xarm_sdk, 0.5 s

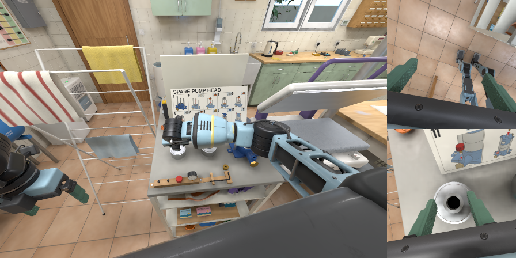R 555 -52 68, 47 -7 -88, -14 -99 0, 52. L 321 296 180, 0 0 -100, 0 -100 0, 110. Base. Head -14 41. Camera 101 -21 565, 73 -19 -66, -25 -97 0
right.set_servo_cartesian([555.3, -51.7, 68.0, 179.9, -28.1, -8.3])
right.set_gripper_position(399)
left.set_servo_cartesian([320.7, 295.6, 180.1, -180.0, 0.0, 0.0])
left.set_gripper_position(850)
base.move(0.0, 0.0, 0.0)
head.move(-14.2, 41.2)

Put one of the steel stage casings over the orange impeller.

right.set_servo_cartesian([555.0, -51.6, 55.0, 180.0, -28.2, -8.3])
left.set_servo_cartesian([320.7, 295.6, 180.2, -180.0, 0.0, 0.0])
base.move(0.0, -0.2, 0.0)
